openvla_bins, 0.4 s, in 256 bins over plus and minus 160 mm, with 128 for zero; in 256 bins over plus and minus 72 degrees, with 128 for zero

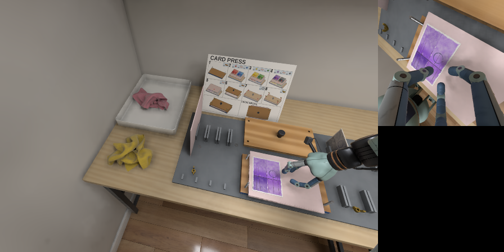R 388 183 668, -46 46 76, 86 45 24, 35, tips 0 -26 146, 22 13 147, -22 13 147. Base. Camera 738, 0 -61 -79

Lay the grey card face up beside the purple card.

139 122 129 128 130 126 63 128 128 128 128 128 128 128 128 128 128 128 128
